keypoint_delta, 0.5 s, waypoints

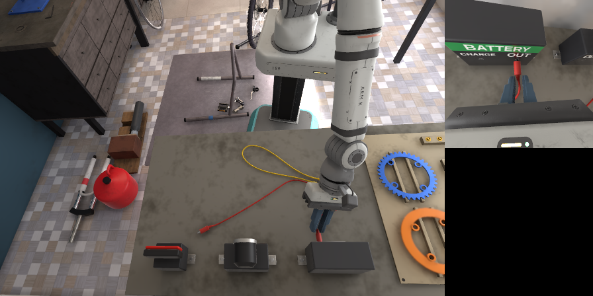R 164 710 169, -23 79 -56, -96 -26 3, 13. Camera 1635, -11 85 51, 99 12 0

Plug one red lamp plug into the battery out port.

R500499498489496499513503499
